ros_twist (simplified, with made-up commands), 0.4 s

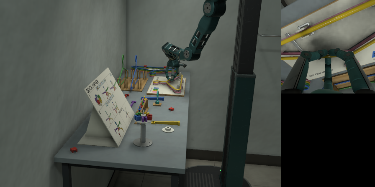R 316 -372 879, 9 3 -100, 80 59 9, 8, tips 0 -10 150, 9 5 150, -15 8 153. Base. Camera 278 2037 1528, 10 -95 -30, -99 -11 1

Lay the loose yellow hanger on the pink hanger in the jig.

twist: {linear: {x: 0.000, y: 0.001, z: -0.001}, angular: {x: 0.00, y: 0.00, z: 0.00}}
gripper: {position: 0.017}
thumb: {thumb_x: 0.000, thumb_y: -0.033, thumb_z: 0.007}
index: {index_x: 0.035, index_y: 0.020, index_z: 0.012}
middle: {middle_x: -0.036, middle_y: 0.023, middle_z: 0.013}
cmd_vel: {linear: {x: 0.000, y: 0.000}, angular: {z: 0.000}}
